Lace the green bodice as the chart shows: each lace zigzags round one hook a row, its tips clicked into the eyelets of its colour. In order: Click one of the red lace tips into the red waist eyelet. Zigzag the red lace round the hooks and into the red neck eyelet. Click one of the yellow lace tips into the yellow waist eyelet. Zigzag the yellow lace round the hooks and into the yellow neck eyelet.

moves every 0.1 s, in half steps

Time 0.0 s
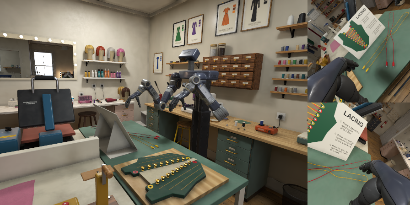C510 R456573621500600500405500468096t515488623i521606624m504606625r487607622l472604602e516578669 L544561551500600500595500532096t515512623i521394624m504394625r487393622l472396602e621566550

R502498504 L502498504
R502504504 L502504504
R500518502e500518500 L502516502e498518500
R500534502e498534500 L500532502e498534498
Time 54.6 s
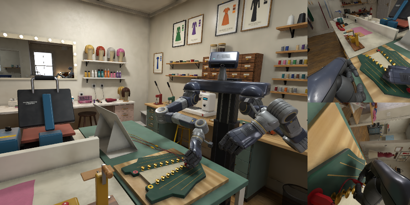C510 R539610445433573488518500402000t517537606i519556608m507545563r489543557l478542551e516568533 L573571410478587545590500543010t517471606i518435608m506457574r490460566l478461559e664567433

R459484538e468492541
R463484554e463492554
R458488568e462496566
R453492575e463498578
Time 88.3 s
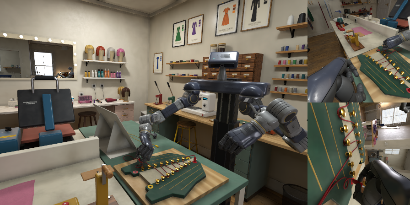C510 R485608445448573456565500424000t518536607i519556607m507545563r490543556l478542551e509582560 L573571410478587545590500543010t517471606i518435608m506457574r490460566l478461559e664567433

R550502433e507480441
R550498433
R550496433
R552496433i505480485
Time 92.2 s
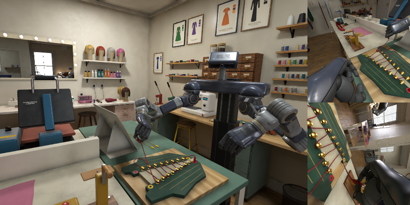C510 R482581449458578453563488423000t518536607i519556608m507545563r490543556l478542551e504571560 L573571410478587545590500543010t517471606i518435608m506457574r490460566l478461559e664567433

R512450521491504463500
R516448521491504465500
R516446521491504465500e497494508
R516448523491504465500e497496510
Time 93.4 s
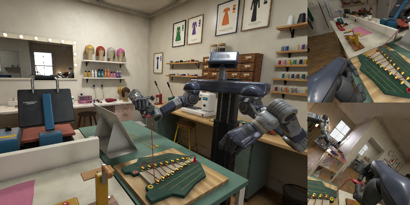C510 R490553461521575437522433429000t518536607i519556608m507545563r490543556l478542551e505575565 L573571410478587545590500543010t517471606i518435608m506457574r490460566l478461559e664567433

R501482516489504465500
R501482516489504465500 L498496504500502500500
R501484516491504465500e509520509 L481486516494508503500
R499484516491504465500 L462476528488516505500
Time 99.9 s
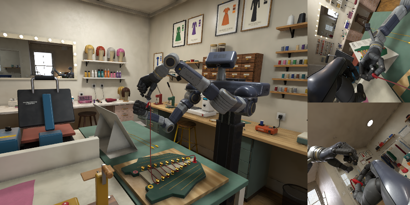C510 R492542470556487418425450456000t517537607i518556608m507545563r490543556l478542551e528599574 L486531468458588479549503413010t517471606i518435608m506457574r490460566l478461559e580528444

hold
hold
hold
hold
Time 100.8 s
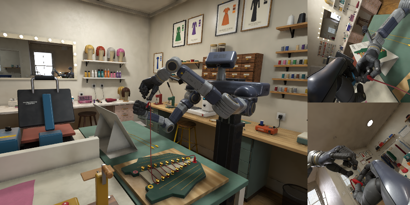C510 R492542470556487418425450456000t517537607i518556608m507545563r490543556l478542551e528599574 L488534470456588483547507412010t517471606i518435608m506457574r490460566l478461559e582533441

L525526510506504503500
L517524511504502502500
L507522509
L498520504
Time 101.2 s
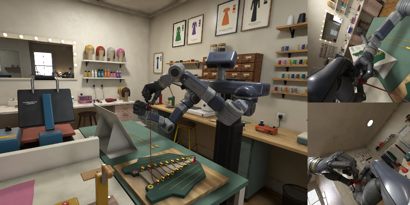C510 R492542470556487418425450456000t517537607i518556608m507545563r490543556l478542551e528599574 L491540472454588487545511412010t517471606i518435608m506457574r490460566l478461559e585540437

Rt503521486 L496518498
L498510498
hold
hold
hold
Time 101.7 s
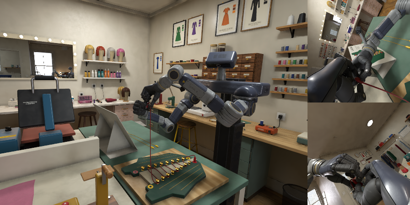C510 R492542470556487418425450456000t517537607i518556608m507545563r490543556l478542551e528599574 L491542471454588487545511412010t517471606i518435608m506457574r490460566l478461559e585541437

hold
L500500502
L498498502
L500498504
hold
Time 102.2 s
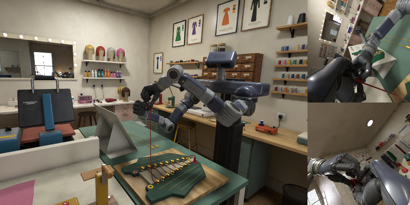C510 R492542470556487418425450456000t517537607i518556608m507545563r490543556l478542551e528599574 L490542472454588487545511412010t517471606i518435608m506457574r490460566l478461559e584541438

hold
hold
Lt500495500i501505500
hold
Li500505500
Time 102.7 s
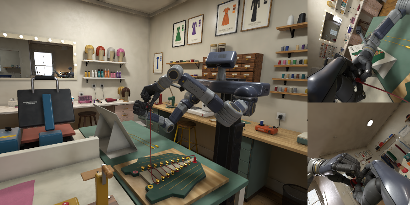C510 R492542470556487418425450456000t517537607i518556608m507545563r490543556l478542551e528599574 L490542472454588487545511412004t517467606i518439608m506457574r490460566l478461559e584541438

Lt500498500i500505500
Lt500503500i500505500
Lt500504500i501505500
Lt500499498i500502498
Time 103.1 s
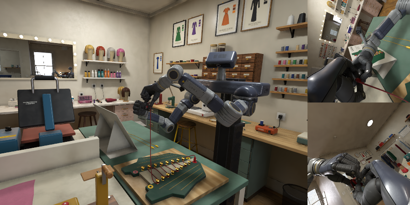C510 R492542470556487418425450456000t517537607i518556608m507545563r490543556l478542551e528599574 L490542472454588487545511412004t517469606i519443609m506457574r490460566l478461559e584541438

Lt501489495i502509494m500500498r500500498l500500498
Lt502480490i503516488m500500497r500500497l501500497
Lt503479488i504518486m500500497
Lm500500497r500500497l501499498
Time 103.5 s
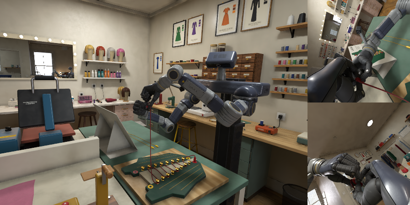C510 R492542470556487418425450456000t517537607i519556608m507545563r490543556l478542551e528599574 L490542472454588487546511412000t518465605i519444607m506457571r490460563l479461557e584541438

Lt503479487i504520485m500500497r500500497l501500498
L502500502m500500497l500500498
Lm500500497r500500497l500500498
hold
Li505521485m500500497r500499497l500499498
hold
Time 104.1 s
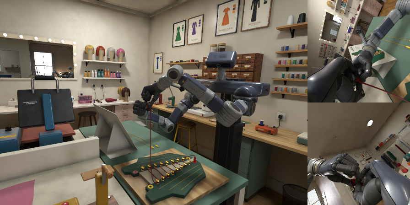C510 R492542470556487418425450456000t517537607i518556608m507545563r490543556l478542551e528599574 L490542472454588487545511412000t517465606i519444608m507457566r490460559l479460553e584541438

hold
Rt501511494i502488492 Lm500499498r499499498l500499498
Rt500500501i500499500
Rt500498500i499501500
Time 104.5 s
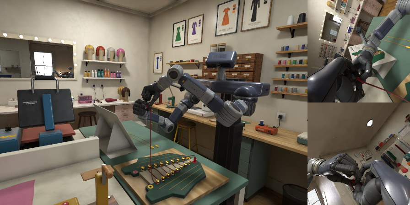C510 R492542470556487418425451456000t517536607i521557609m507545563r490543556l478542551e528599574 L490542472454588487545511412000t517465606i519444608m507456563r490459556l478458551e584541438

Rt500497500i496503500 Li505521484m500499499r500498499
Rt500496499i498504499
Rt500493500i498509499m500499503r500499502l500500501
Rt500493501i499507499m500499506r500498506l501498505
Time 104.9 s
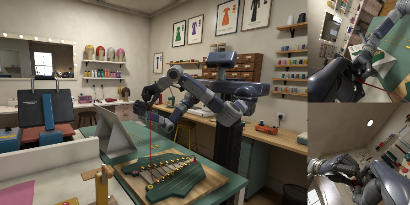C510 R492542470556487418425450456009t517530607i518563608m507545565r490543557l478542552e528599574 L490542472454588487545511412000t518465606i519444608m507455563r490457556l478458551e584541438

Rt500497500r500499504l501499503
Rm500500506r501497504l501498505
Rm500499505r500498504l501499504
Rm500499505r500499504
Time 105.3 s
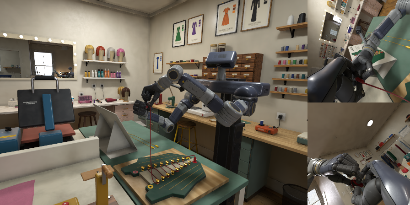C510 R492542470556487418425450456012t517528606i517566607m507544572r490540563l479539558e528599574 L490542472454588487545511412000t518465606i519444608m507455563r490457556l478458551e584541438

Rr500501503l500500502
Rr500500502l500500501
hold
R495498511r500500501
R482498528
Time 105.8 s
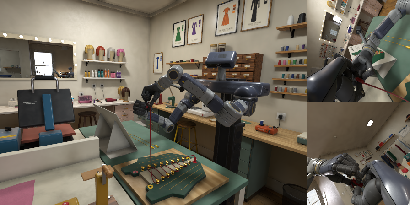C510 R492542471556487418425450456012t517528606i517566607m507543574r490540566l479539559e528599575 L490542472454588487545511412000t518465606i519444608m507455563r490457556l478458551e584541438

R467492551
R456482572i500499500
R465476579501498512500
R493478573505492530500e473476533
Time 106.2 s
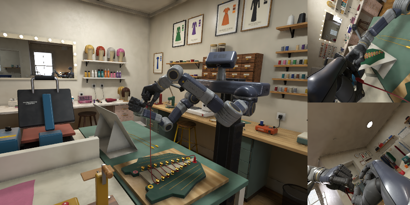C510 R484539485557489418427448456011t517528606i517566607m507543574r490540566l479539559e526598580 L490542472454588487545511412000t518465606i519444608m507455563r490457556l478458551e584541438

R517480559508488545500e467468529 L493492493498498502500
R530484545509486557500e464462519 L476482480493490507500
R538486541510484561500 L457474466489484509500
R548488546508482564500 L443468449487482509500e476460526
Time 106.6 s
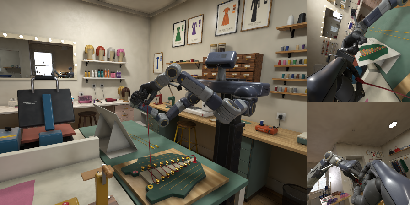C510 R488537495563515424452430447011t517528606i517565607m507543574r490540566l479539559e518591586 L486540468452586482549509414000t518465606i519444608m507455563r490457556l478458551e582538440

R553496549506480564500 L440474439485480511500e480458524
R553506549506478562500 L448486436481478514500
R546516544504476562500 L451496430481476514500
R537526533502474562500 L451502422481476514500
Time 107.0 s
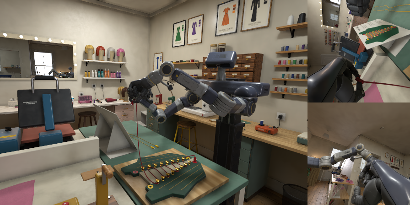C510 R498539506558548434498420440011t517528606i517565607m507543574r490540566l479539559e514584589 L473535454450579464562504422000t518465606i519444608m507455563r490457556l478458551e579531444

R526528522501472560500 L448506416481476514500
R517524514501470558500e475456492 L448508416481476514500
R513522511499468556500e475452490 L449518424483478514500
R513522509499466556500e476452484 L450534438483480514500
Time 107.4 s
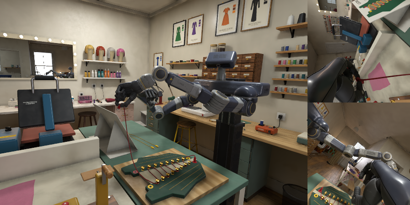C510 R502546511541574446551433446011t517528606i517565607m507543574r490540566l479539559e509576588 L459537434451567444576501435000t518465606i519444608m507455563r490457556l478458551e574530451

R513528509499464554500e479454492 L458558462487486509500
R513540509499462552500e481450512 L469580491
R511548513499458552500e484448524 L477594510498498502500
R511552515499456550500e486446527 L482600522
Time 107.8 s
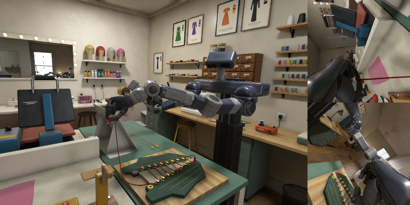C510 R504556514523586455586461468011t517528606i517565607m507543574r490540566l479539559e505566590 L451554429453562437580500440000t518465606i519444608m507455563r490457556l478458551e569537455

R513552515500454546500e488444525 L489594533504498500500
R513554515502452544500e490442519 L499584538511494493500
R511554515502450542500e491440513 L510572543519490488500
R511556515503446538500e492436505 L520564548525488486500
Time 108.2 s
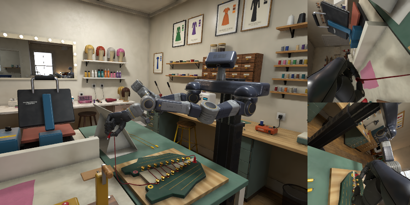C510 R505568518507592461600493503011t517528606i517565607m507543574r490540566l479539559e503553595 L449573437459569441583501444000t518465606i519444608m507455563r490457556l478458551e568545458

R511558515507444535500e494434497 L525560552527488484500
R511558515509444533500e497434492 L525558550529488483500
R511558515511442529500e498436478 L526554544529486483500
R509560515516442523500e501434466 L529546530529484483500
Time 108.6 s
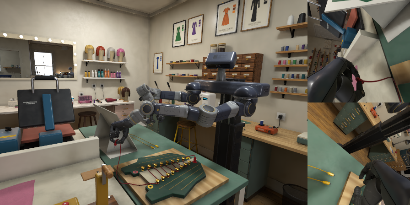C510 R507582522499595468588516545011t517528606i517565607m507543574r490540566l479539559e503539594 L454587448474585453588501453000t518465606i519444608m507455563r490457556l478458551e567549459

R509564515520442518500e500454452 L535546513529484485500
R511564515522440516500e499484446 L544544494529484487500
R511564513523442512500e498502438 L548538480529482489500
R509560511527448506500e502498432 L550536475529482489500
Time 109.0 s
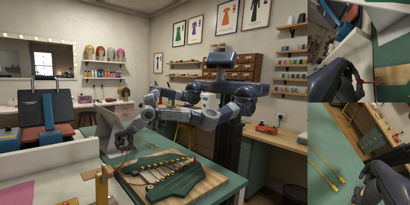C510 R508595525499598481561516578011t517528606i517565607m507543574r490540566l479539559e503533584 L462596449486594468593501463000t518465606i519444608m507455563r490457556l478458551e570554455

R507552511526456502500e504496435 L548528472529482491500
R507542509522466502500 L551524467530484493500
R507526507514478501500 L555518461530484497500
R504510504 L554512455528484501500
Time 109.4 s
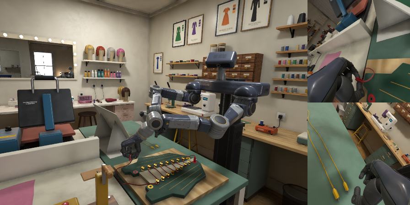C510 R509606528501600500533500594011t517528606i517565607m507543574r490540566l479539559e503534573 L474603442495600492597503478000t518465606i519444608m507455563r490457556l478458551e578560446

L545518462520490502500
L524530480510496501500e519518490
L510528495
L504514500
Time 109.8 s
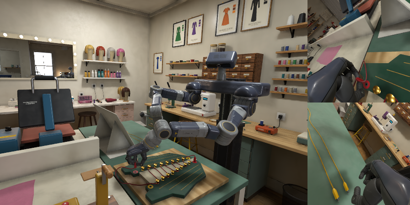C510 R509606528500600500532500595011t517528606i517565607m507543574r490540566l479539559e503534573 L480609437494600502598507483000t518465606i519444608m507455563r490457556l478458551e585565442

hold
hold
hold
R502502502 L502498502
R502522502500502502500 L500506502498500502500
